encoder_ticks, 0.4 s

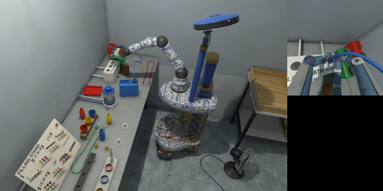R joints 2 30 1 92 -81 30 -174, 730 -129 247, 70 -49 -52, -55 -83 4, 9, tips 0 -16 146, 7 8 143, -2 10 141. Torso joints 482. Base. Camera 96 1620 1415, 13 -72 -68, -98 -21 3
2067,2388,2064,3090,1123,2386,71,9,0,-16,146,7,8,143,-2,10,141,482,0,0,2048

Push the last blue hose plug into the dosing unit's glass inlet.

2092,2483,2016,3022,990,2285,97,43,0,23,115,-29,-16,101,28,-16,102,482,0,0,2048
